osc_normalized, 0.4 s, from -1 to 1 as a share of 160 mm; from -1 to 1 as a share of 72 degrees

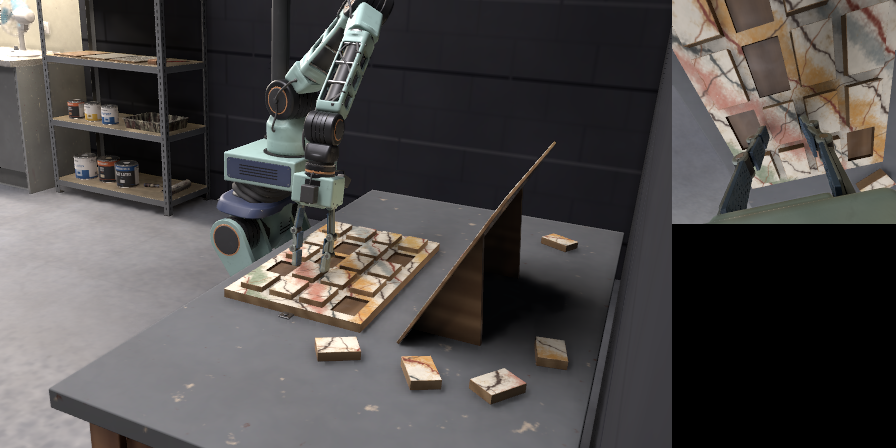R 296 -396 55, -1 -14 -99, 100 -2 -1, 55. Base. Camera 873 -1581 599, -38 86 -33, 91 42 4

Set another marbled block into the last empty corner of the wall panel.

[0.070, 0.181, 0.259, -0.002, -0.002, 0.021, 0.03, 0.000, 0.000, 0.000]
